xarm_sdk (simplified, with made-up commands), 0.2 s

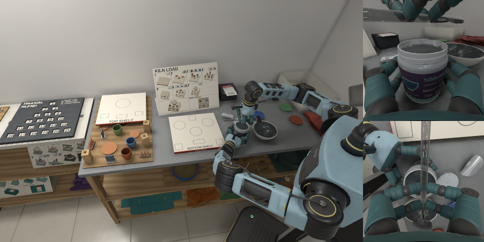R 443 -217 122, 0 0 -100, 68 -74 0, 2, tips 19 -8 107, 19 10 107, -19 9 107, -19 -10 107. L 436 -208 52, 2 -100 -9, -100 -2 0, 77, tips 19 45 131, 19 -48 131, -19 -48 131, -19 45 132. Base. Camera 263 621 918, 41 -57 -72, -80 -60 2
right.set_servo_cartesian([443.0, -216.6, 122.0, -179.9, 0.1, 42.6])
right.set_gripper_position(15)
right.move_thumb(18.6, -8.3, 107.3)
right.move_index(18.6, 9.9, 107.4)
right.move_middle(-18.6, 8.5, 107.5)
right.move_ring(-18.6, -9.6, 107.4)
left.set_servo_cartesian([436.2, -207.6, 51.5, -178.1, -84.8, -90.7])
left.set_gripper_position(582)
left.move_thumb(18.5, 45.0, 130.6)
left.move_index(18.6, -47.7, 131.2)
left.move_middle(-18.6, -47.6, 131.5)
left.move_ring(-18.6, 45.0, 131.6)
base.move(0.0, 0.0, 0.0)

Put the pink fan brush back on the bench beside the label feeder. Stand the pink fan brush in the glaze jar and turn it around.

right.set_servo_cartesian([443.3, -216.4, 106.7, -180.0, 0.1, 42.6])
right.set_gripper_position(1)
right.move_thumb(18.6, -0.8, 102.2)
right.move_index(18.6, -1.8, 98.5)
right.move_middle(-18.6, -3.1, 98.6)
right.move_ring(-18.6, 1.9, 98.7)
left.set_servo_cartesian([436.6, -207.4, 51.4, -179.0, -84.9, -89.9])
left.set_gripper_position(471)
left.move_thumb(18.5, 17.1, 126.7)
left.move_index(18.6, -5.8, 123.3)
left.move_middle(-18.6, -5.7, 123.5)
left.move_ring(-18.6, 5.2, 123.6)
